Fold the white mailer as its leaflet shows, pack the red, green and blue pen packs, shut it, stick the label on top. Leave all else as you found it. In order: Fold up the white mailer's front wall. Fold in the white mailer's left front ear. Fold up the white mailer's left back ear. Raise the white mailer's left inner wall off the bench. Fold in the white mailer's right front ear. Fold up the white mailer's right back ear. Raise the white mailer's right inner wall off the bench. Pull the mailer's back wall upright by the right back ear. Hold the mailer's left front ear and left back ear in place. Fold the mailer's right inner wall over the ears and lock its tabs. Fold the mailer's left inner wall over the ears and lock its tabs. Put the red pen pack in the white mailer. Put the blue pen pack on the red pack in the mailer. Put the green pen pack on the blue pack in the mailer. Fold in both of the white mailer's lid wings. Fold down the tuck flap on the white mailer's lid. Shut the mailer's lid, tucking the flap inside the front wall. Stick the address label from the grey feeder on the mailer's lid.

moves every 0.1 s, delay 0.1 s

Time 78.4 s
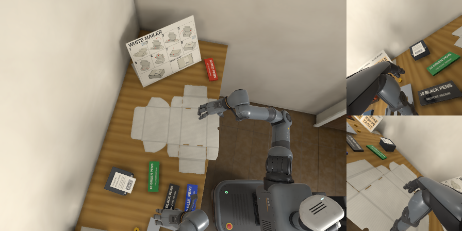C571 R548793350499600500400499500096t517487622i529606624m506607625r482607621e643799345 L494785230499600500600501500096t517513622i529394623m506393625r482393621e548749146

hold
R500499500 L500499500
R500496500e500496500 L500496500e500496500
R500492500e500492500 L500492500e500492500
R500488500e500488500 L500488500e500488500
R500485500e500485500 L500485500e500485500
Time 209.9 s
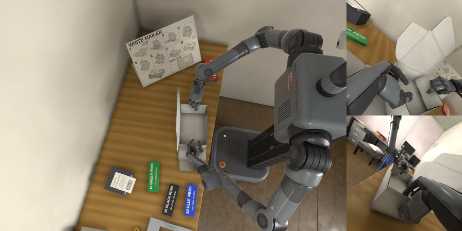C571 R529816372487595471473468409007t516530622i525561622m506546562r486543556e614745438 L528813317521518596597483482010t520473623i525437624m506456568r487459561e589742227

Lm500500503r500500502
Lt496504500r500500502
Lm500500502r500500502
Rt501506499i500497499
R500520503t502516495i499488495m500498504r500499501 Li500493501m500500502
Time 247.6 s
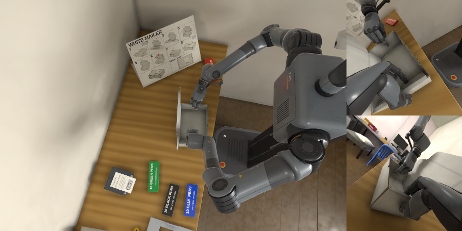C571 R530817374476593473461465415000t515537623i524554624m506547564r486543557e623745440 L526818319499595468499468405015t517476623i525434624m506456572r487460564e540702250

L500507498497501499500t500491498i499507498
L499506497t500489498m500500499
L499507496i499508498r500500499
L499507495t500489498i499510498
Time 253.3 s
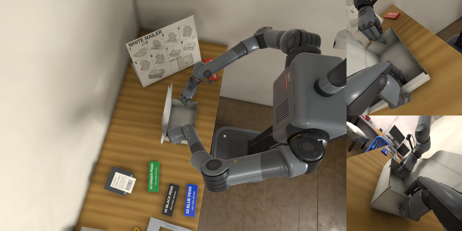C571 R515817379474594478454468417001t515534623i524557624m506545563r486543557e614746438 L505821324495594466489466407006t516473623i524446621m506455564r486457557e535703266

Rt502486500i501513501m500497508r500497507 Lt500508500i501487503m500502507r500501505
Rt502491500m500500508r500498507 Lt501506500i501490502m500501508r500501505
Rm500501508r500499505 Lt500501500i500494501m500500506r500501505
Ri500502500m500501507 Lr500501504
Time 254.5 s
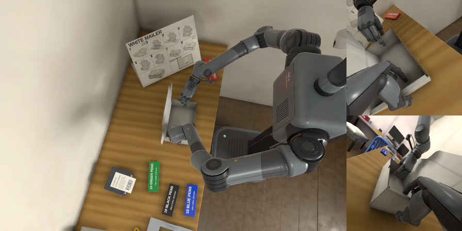C571 R515815379474594478454468417022t517520623i526572625m506545580r487540567e615745439 L505818325495594466489465407021t517480623i526428625m506456575r487460567e534702265

R500472497501500499500m500499495 L502464496501498500500
R504472506506503493500m500498494 L502467487509488501500e509474468
R508472516512507486500 L503472474517475502500
R510472520516509482500 L505475467523469502500
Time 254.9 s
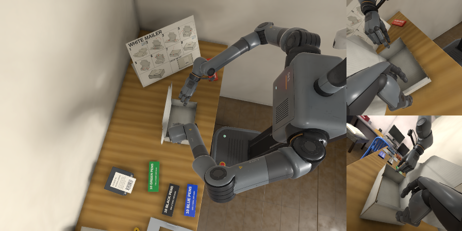C571 R516802380480597485450477417022t517520623i526572625m506544576r487540567e615739444 L506801321497596474502474403021t517480623i526428625m506456575r487460567e539688249

R510474520516510482500m500500499 L508477468524470501500
R506483514510507489500 L506485479516480501500
R503494506504502496500 L502495492
hold
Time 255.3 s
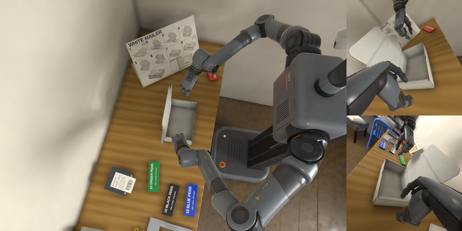C571 R520793387499600503439502421021t517520623i526572625m506544575r487540567e612735447 L508793310500600500535500406021t517480623i526428625m506456575r487460567e553690229

hold
hold
hold
R501499497 L502500497
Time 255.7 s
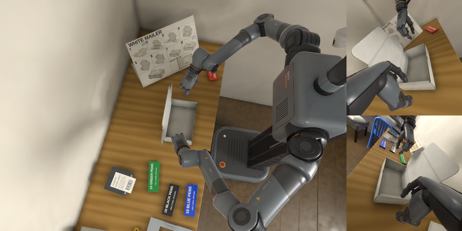C571 R520793388500600504439503421021t517520623i526572625m506544575r487540567e612734447 L507793312500600500536500407021t517480623i526428625m506456575r487460567e553691229

R501499497 L503499498
hold
L500500500
hold
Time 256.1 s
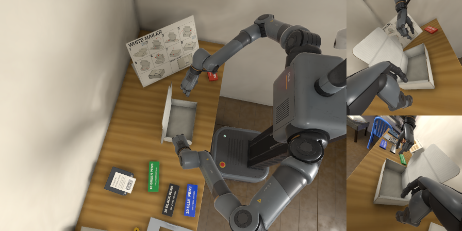C571 R520793387500600504439503421021t517520623i526572625m506544575r487540567e612734447 L508793310500600500536500407021t517480623i526428625m506456575r487460567e554691228

hold
Li500499500
Lt500504501i501494501m500500505r500500502
Lt500514502i501485502m500494524r500500516
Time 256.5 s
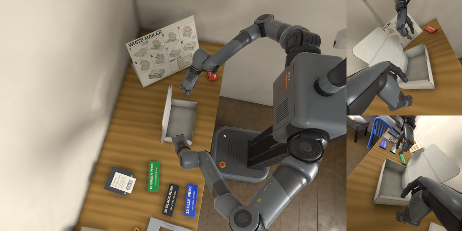C571 R520793387500600504439503421021t517520623i526572625m506544575r487540567e612734447 L508793310500600500536500407021t517480623i526428625m506456575r487460567e554691228

Lt500525500i502474500m500471543r500486541
Lt500527498i502476498m500448542r497456551
Lt500520497i502484498m500444524r495442536
Li501491498m500468506r496449512
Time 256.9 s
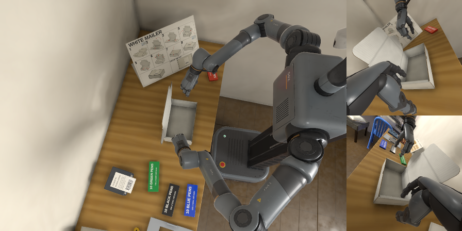C571 R520793387500600504439503421021t517520623i526572625m506544575r487540567e612734447 L508793310500600500536500407070t517503624i528403625m506430619r487446609e554691228

Lm500484499r498476500
Lr499487498
hold
Rt500496501i501506501m500500505r500499502
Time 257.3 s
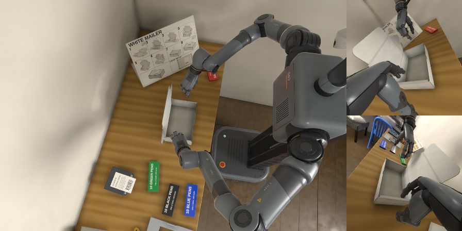C571 R520793387500600504439503421021t517520623i526572625m506544575r487540567e612734447 L508793310500600500536500407096t517513622i529394624m506394625r482397622e554691228

Rt500486502i501516502m500504522r500498515
Rt500475501i503527500m500526543r500511539
Rt500473498i503526497m500551542r497550551
Rt500481496i502517496m500557524r495566536
